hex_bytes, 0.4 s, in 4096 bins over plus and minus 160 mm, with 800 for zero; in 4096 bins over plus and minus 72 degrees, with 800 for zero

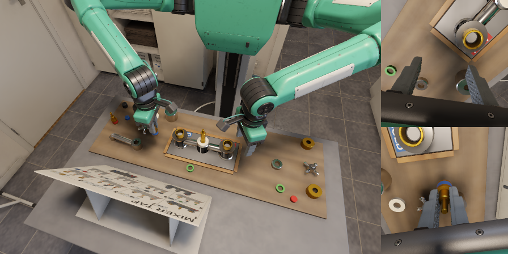R -156 593 442, -1 100 -1, -25 -1 -97, 15. L 146 582 362, -1 100 0, -22 0 98, 64. Base. Camera 730, -4 80 59, 100 4 0

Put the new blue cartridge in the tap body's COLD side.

B376C17778037FF83FFFF46B52E9037FC7F97406B6800800800
